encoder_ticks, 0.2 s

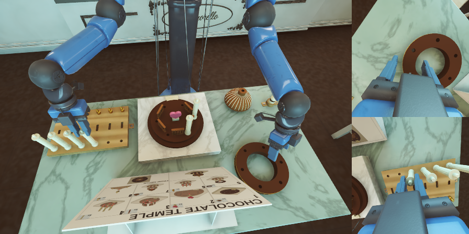R joints 16 19 77 6 -84 -26, 589 -339 108, 24 4 -97, 17 -98 0, 24. L joints 13 22 59 -10 -64 30, 604 371 39, 26 22 -94, 64 -77 0, 66. Torso joints 832. Base. Camera 846 -6 635, -53 -2 -85, -4 100 1
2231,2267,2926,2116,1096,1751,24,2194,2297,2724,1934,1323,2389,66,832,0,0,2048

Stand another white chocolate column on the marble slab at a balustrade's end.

2231,2267,2927,2116,1095,1751,19,2194,2297,2724,1934,1323,2388,66,832,0,0,2048
